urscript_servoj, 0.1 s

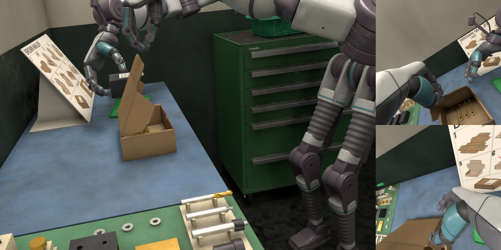R joints 85 38 -69 79 87 -57 81, 852 -73 1011, -17 84 -52, 75 -24 -62, 68, tips 21 14 153, 30 102 155, 6 102 155. L joints 78 33 -52 108 34 -85 48, 785 67 1117, 17 -2 -99, -98 12 -17, 0, tips 21 -50 153, 30 -64 155, 6 -62 154. Torso joints 516. Base. Camera 1034 919 1243, -36 -85 -38, -91 41 -9
servoj([1.4798, 0.6623, -1.2088, 1.3708, 1.5156, -0.9997, 1.4097]) # right
rq_move(109) # right
set_thumb([0.021, 0.014, 0.153]) # right
set_index([0.030, 0.102, 0.155]) # right
set_middle([0.006, 0.102, 0.155]) # right
servoj([1.3641, 0.5721, -0.9135, 1.8777, 0.5849, -1.4911, 0.8365]) # left
rq_move(255) # left
set_thumb([0.021, -0.050, 0.153]) # left
set_index([0.030, -0.064, 0.155]) # left
set_middle([0.006, -0.062, 0.154]) # left
set_torso([0.516])
set_base([0.000, 0.000, 0.0000])

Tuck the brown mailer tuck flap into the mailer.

servoj([1.5510, 0.5086, -1.2101, 1.1140, 1.6566, -1.1640, 1.4838]) # right
set_middle([0.006, 0.103, 0.155]) # right
servoj([1.3645, 0.5733, -0.9117, 1.8802, 0.5861, -1.4908, 0.8364]) # left
set_thumb([0.022, -0.051, 0.152]) # left
set_index([0.030, -0.062, 0.154]) # left
